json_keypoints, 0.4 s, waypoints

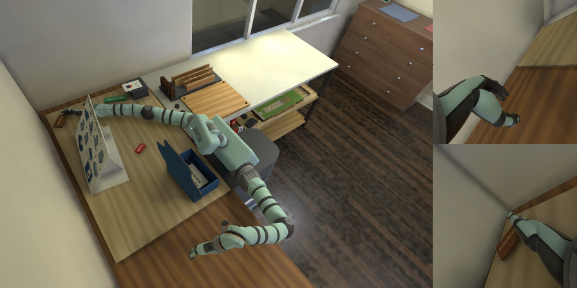R 804 -693 857, 98 21 -5, 18 -94 -30, 25, tips 46 87 63, 23 121 81, 4 129 85. L 600 397 932, 20 -7 -98, -92 34 -21, 40, tips 13 -13 105, 18 -66 105, 4 -65 105. Base. Camera 791 614 2050, -42 -45 -79, -80 59 9
{"right": {"points": [686.8, -717.8, 862.5, 799.9, -671.7, 863.5, 808.2, -714.0, 849.9], "thumb": [46.3, 87.1, 62.7], "index": [22.7, 120.5, 81.3], "middle": [3.7, 129.3, 85.1]}, "left": {"points": [576.5, 405.7, 1048.9, 572.8, 407.3, 925.3, 627.8, 387.1, 937.9], "thumb": [12.8, -13.0, 104.7], "index": [17.8, -65.7, 105.3], "middle": [3.6, -65.4, 105.4]}, "base": [0.0, 0.0, 0.000]}

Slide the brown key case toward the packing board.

{"right": {"points": [681.4, -694.9, 860.7, 793.2, -646.0, 861.5, 802.6, -687.9, 847.9], "thumb": [47.1, 87.1, 62.9], "index": [22.7, 120.5, 81.4], "middle": [3.4, 128.8, 85.6]}, "left": {"points": [575.8, 405.3, 1049.6, 572.0, 407.0, 926.0, 627.2, 386.6, 938.7], "thumb": [12.9, -12.9, 104.7], "index": [17.7, -65.2, 105.3], "middle": [3.7, -65.8, 105.7]}, "base": [0.1, 0.0, 0.000]}
